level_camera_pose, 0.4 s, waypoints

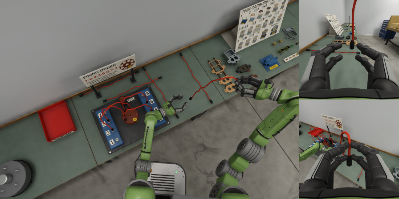R 472 830 375, -76 41 51, 55 -1 83, 2, tips 19 -6 147, 18 11 148, -18 11 146, -18 -11 145. L 255 1154 386, 85 8 51, 51 1 -86, 35, tips 18 26 147, 18 -26 147, -18 -25 146, -18 25 147. Base. Camera 1354, 3 95 32, 100 -3 0
R618707344424541551555499583002t500500500i500500500m500500500r500500500 L564788346585508551551501414035t500500500i500500500m500500500r500500500 B500500500

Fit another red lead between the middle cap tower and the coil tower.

R618708344424540551555499583000t500524486i500464477m500469482r500529483 L573783348585508551551503414023t500499500i500502500m500502501r500499500
